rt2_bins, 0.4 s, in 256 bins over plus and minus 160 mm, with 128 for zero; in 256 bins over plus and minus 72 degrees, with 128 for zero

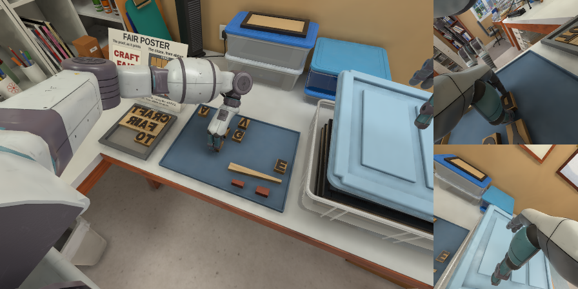R 651 -168 1199, 0 0 -100, 100 0 0, 119, tips 21 -14 152, 30 130 154, 6 130 155. L 595 284 817, -6 0 -100, 99 9 -6, 29, tips 21 -24 153, 22 -92 155, 9 -54 93. Camera 163 37 1466, 52 30 -80, 50 -87 0

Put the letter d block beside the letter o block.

0 128 128 128 128 128 128 0 128 128 128 128 128 128 128 128 128 126 132 151 128 126 133 227 129 121 127 129 135 127 128 128 124
